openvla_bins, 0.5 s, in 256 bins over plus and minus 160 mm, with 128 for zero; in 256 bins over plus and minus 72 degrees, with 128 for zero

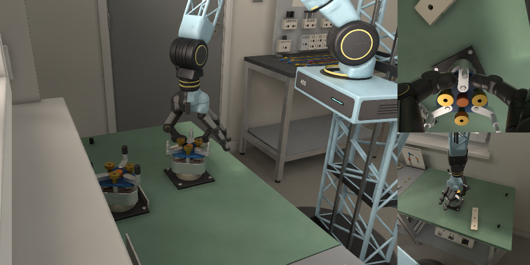R -25 30 1108, 1 90 44, 100 3 -8, 21, tips 0 -24 157, 30 113 166, 0 21 160, -30 111 167. Base. Camera 562, 2 -92 -40

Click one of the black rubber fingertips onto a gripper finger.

112 87 120 128 132 130 37 128 128 128 128 132 125 128 128 128 128 134 123 128 128 128
